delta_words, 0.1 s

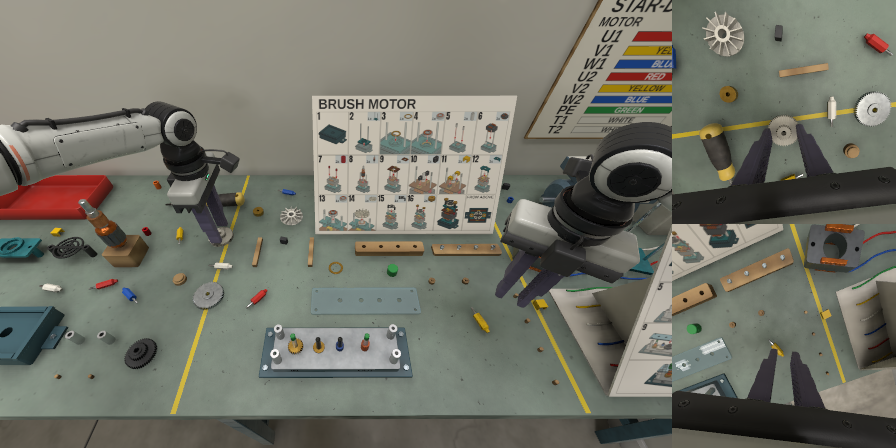R 290 427 232, 0 100 0, 87 0 -50, 22. L -269 499 431, 0 100 0, 0 0 -100, 40. Base. Head 0 48. Camera 529, 0 74 67, 100 0 0

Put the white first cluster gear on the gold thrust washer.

R right 0 L down 8 tipaway 0 B500500500
